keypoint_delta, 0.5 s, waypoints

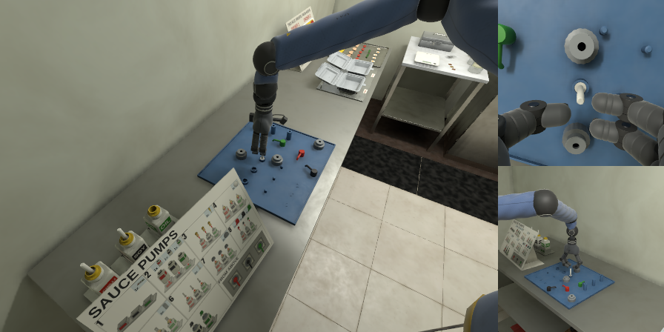R 52 649 692, -1 100 -1, -22 -1 -98, 20, tips 0 -22 159, 15 20 160, -15 20 160. Base. Camera 729, 0 74 67, 100 -1 0

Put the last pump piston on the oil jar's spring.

R500527499501500505499500497t500500500i500500500m500500500
